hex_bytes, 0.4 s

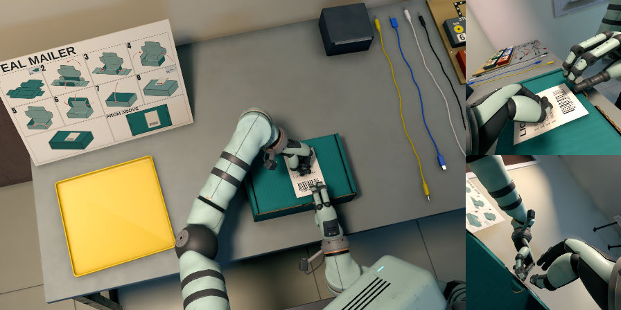R 188 1234 372, -19 43 89, -9 -90 42, 19, tips 13 23 105, 17 54 106, 3 55 105. L 161 1278 432, 12 88 -46, -93 -7 -37, 0, tips 29 -54 85, 17 -35 53, 5 -34 54. Base. Camera 2143, 0 94 35, 100 0 0

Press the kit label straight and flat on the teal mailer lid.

73B8977C4A2D86F82CB6E8017D47FB801841800800839800800800800800800800FFF800800800800800800800800800800800800
